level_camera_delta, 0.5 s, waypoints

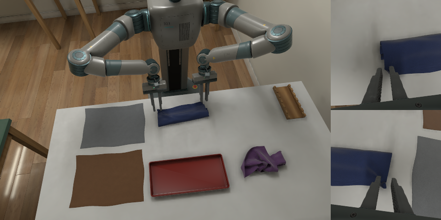R -104 1028 621, 4 91 -41, -99 -1 -13, 27. L 170 1029 676, 4 91 -41, -98 -4 -19, 19. Base. Camera 1934, -5 86 51, 100 6 0

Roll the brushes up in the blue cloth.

R513478498513520494507 L519468500512501500503 B500500500
